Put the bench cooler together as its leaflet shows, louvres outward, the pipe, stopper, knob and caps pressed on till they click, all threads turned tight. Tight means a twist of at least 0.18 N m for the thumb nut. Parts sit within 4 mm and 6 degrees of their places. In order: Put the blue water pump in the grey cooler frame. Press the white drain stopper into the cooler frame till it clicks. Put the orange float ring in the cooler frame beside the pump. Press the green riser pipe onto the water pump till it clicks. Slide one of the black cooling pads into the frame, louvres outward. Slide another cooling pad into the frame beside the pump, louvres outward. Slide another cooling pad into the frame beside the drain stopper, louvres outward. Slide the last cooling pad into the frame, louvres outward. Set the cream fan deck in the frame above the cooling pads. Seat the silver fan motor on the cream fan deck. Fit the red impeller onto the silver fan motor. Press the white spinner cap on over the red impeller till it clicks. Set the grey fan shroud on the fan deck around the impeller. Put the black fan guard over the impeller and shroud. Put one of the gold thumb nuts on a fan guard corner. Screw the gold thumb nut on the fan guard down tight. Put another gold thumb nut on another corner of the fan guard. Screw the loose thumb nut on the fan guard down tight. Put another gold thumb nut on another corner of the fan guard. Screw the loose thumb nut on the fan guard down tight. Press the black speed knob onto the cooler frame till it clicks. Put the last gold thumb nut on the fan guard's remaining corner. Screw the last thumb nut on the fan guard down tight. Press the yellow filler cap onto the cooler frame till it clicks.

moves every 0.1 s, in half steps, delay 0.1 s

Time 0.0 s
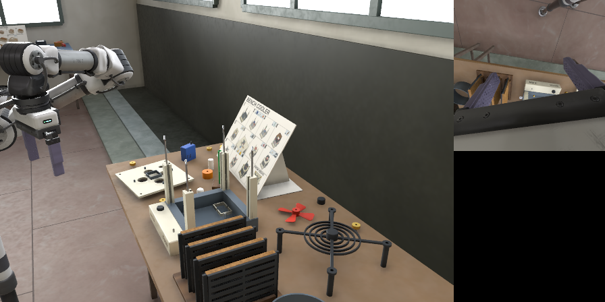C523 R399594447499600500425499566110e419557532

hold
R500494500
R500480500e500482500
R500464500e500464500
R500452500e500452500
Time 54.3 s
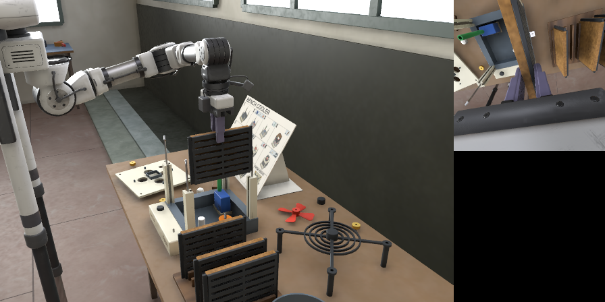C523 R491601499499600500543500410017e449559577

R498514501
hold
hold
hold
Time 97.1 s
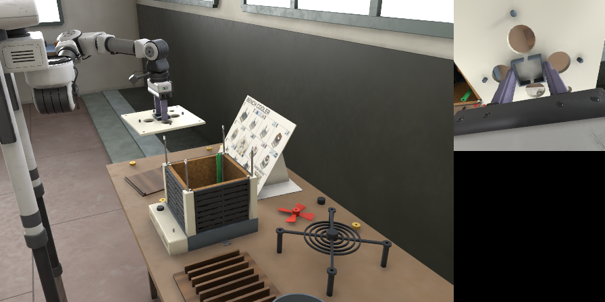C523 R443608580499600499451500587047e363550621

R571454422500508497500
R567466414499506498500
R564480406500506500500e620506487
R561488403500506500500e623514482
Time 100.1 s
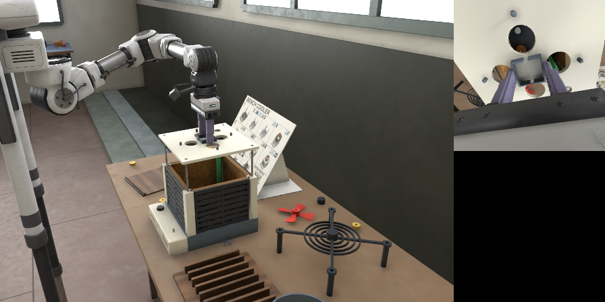C523 R482611523499600499457500590047e432552597

R498554501
R498562501
R500564500
R500556500
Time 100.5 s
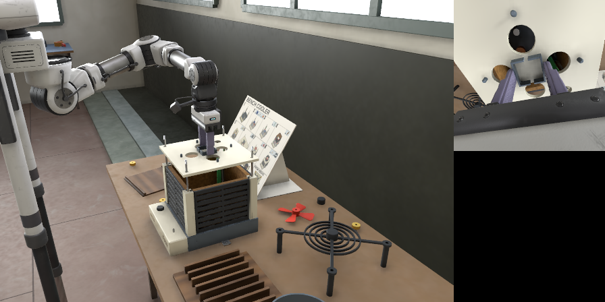C523 R482622523499600499457500590047e433558598

R498546501
R500530500
R500520500
hold
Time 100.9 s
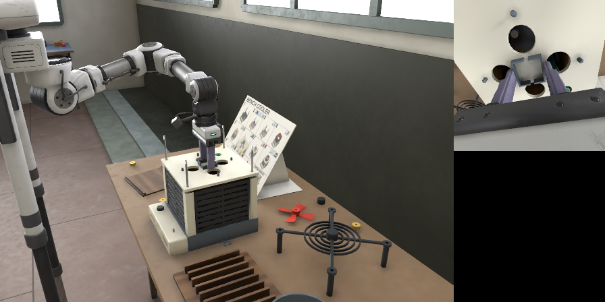C523 R482631523499600499457500590047e434562598

hold
hold
R500500500500500500510
R500500500500500500509
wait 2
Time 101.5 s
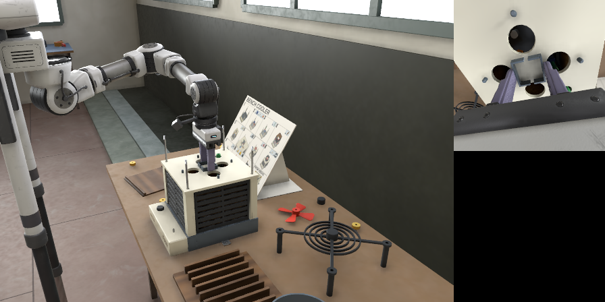C523 R482632523499600499457500590057e434562598

hold
hold
R500494500
R499484498
R498478501500496500500
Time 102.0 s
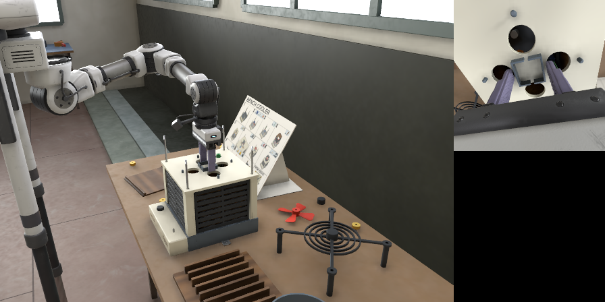C523 R482631523499600499457500590056e434561598

R498482501501486502500
R501488507500468500500
R501494514500450500500
R498496527500438500500
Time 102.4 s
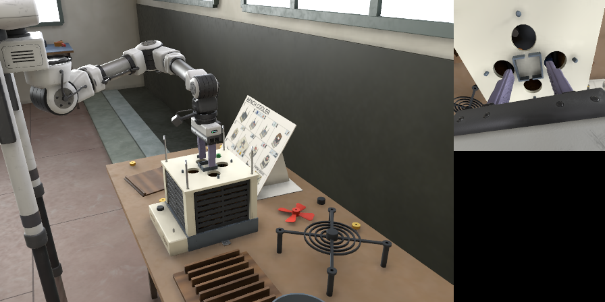C523 R482628524499600499444500583056e433559599

R498496537500434500500
R497496545500432500500
R497496551500430500500
R496496557500430500500
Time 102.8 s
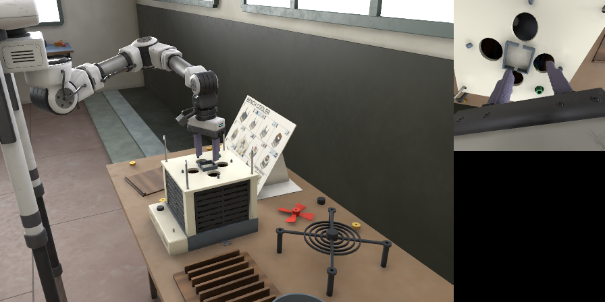C523 R482627531499600499412499548056e427556603

R498496562500432500500
R496496567500432500500
R497498571500432500500
R495498575500430500500
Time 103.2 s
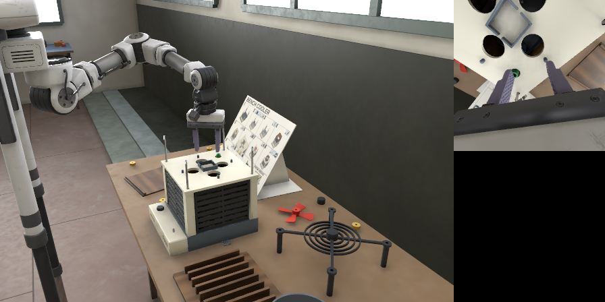C523 R481626544499600499400499500056e418553609

R497496577500430500500
R496496579500432500500
R496496582500432500500
R496498585500432500500
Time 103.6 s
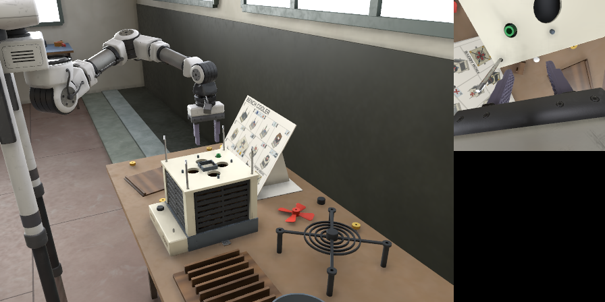C523 R480626560499600499412499453056e408551613

R497498586500432500500
R495498588500432500500
R495496591500430500500
R496496592502430499500
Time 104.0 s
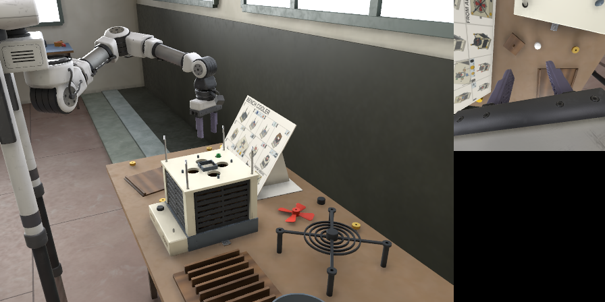C523 R479625578499600498445498417056e398549616

R496496592503432500500
R495498593501432502500
R494498596500432500500
R495498598500432500500
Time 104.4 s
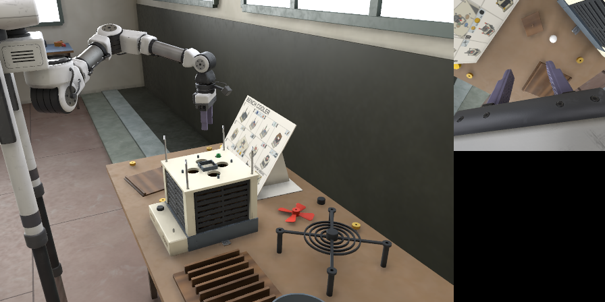C523 R479625597499600499491499400056e392547618

R495498598500432500500
R494496599500430500500
R494496602502430499500
R496496602502432499500
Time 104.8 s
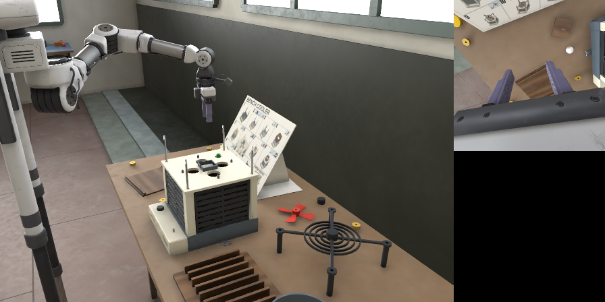C523 R478624617499600498540498408056e389547619

R496498602500432500500
R495498603500432500500
R495498603501432502500
R495498598503436500500
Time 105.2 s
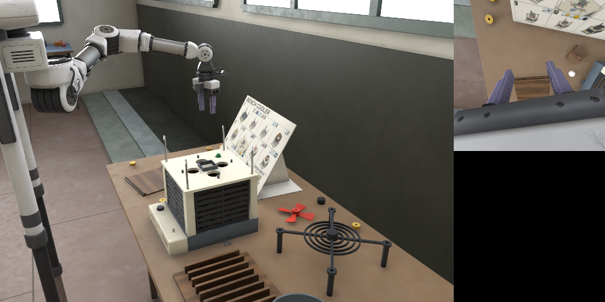C523 R477624638500600498578499438056e391550619

R496498585502444499500
R496498567502458499500
R497500545500472500500
R500500526500484500500
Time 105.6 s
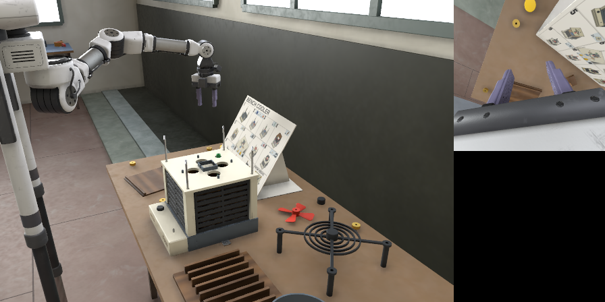C523 R476624654500600498595500470056e395553619

hold
hold
hold
hold
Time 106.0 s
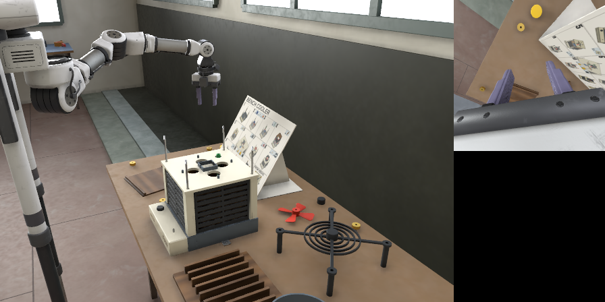C523 R476624656500600498597500475056e395553619

hold
B507502500
B520505500
B536509500
B549512500
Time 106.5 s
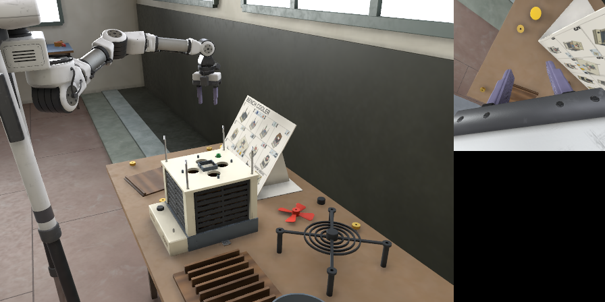C523 R479623659500600498597499474056e401553623

B557515500
B560516500
B559515500
B553514500
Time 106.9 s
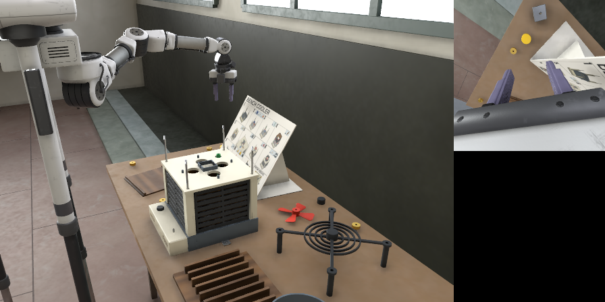C523 R498624675500600498597500474056e420553639

B544511500
B530508500
B515504500
hold
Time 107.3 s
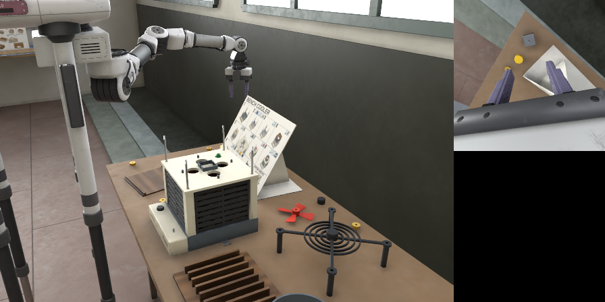C523 R512624686500600498597500474056e431553648

hold
hold
hold
hold
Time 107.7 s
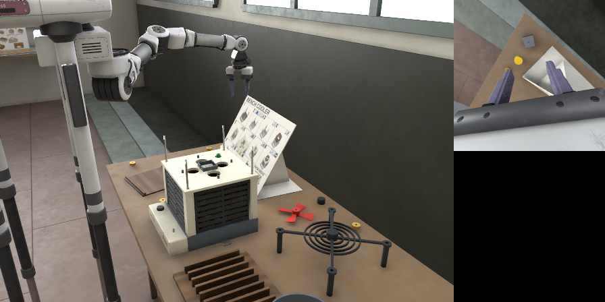C523 R511624686500600498597500474056e431553648

hold
R500496500
hold
R500512500
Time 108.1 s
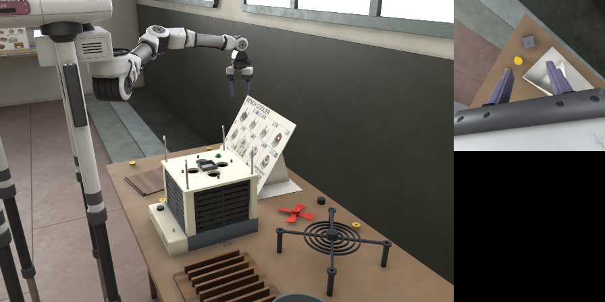C523 R511623686500600498597500474056e431553648

R500532500
R500562500
R501584502
R498602501
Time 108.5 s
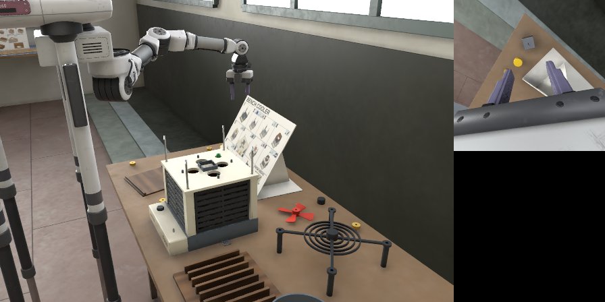C523 R512632686500600498597500474056e431558649

R498604501
R498600501
R500586503
R498564501
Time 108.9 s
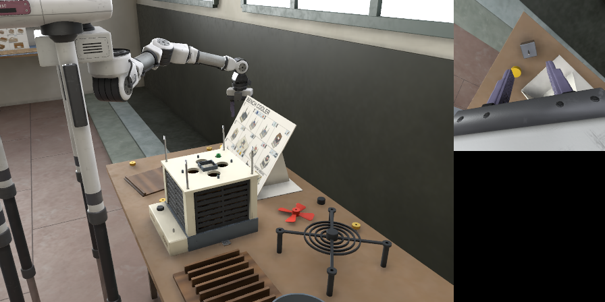C523 R511652686500600498597500475056e433569650

R500538500
R500516500
R500506500
hold
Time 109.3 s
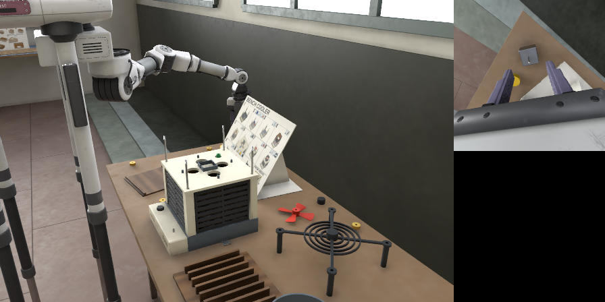C523 R511660686500600498597499475056e434572650

hold
R499510498
R498522497500502500500
R498546497
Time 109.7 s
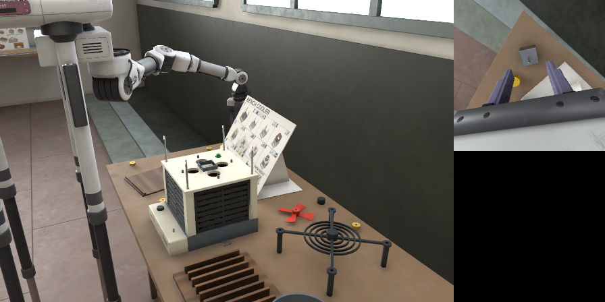C523 R511661686500600498597499474056e434573650

R500564500
R500570500
R500562500
R500546500
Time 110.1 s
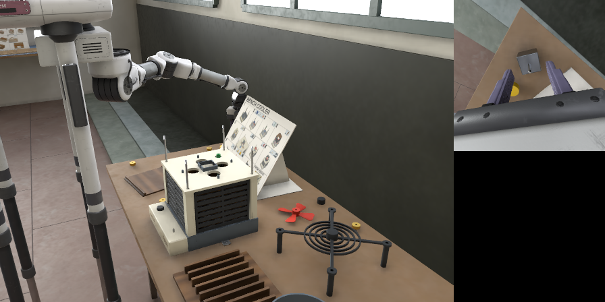C523 R511674685500600498596499474056e436581650

R500530500501500502472
R500516500
hold
hold
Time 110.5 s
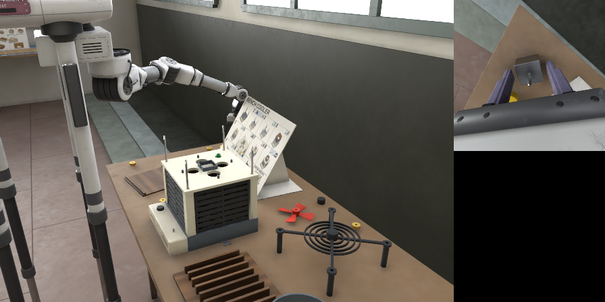C523 R511679685499600498597500474055e438584649

hold
hold
R500498500
R500486500
R500470500
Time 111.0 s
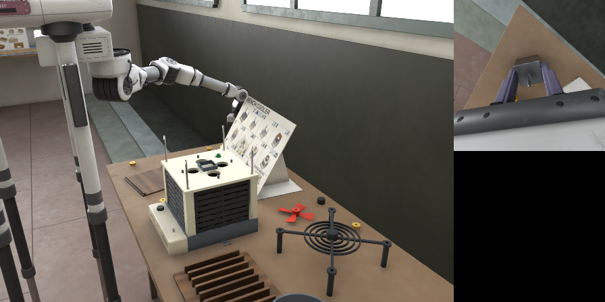C523 R511679685499600498596500474039e437583649

R495442497
R487420493
R472410484
R455412475
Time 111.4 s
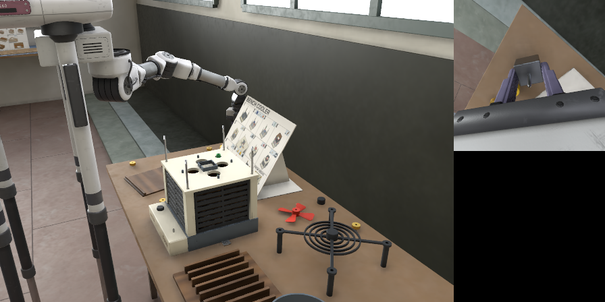C523 R509667684500600499596500474039e431573651

R438424463
R423436454
R417450443
R416458436
